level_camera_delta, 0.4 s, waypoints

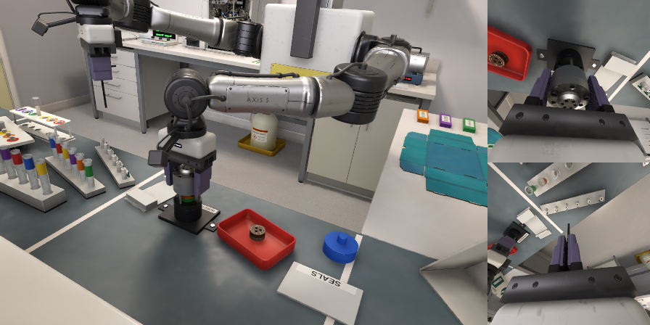R -304 175 727, 0 100 0, -54 0 84, 3. L -87 327 542, 0 100 -1, -88 0 47, 56. Base. Camera 414, 3 46 89, 100 -6 0

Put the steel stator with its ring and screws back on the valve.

R500500500500500500497 L500520500500500500490 B500500500
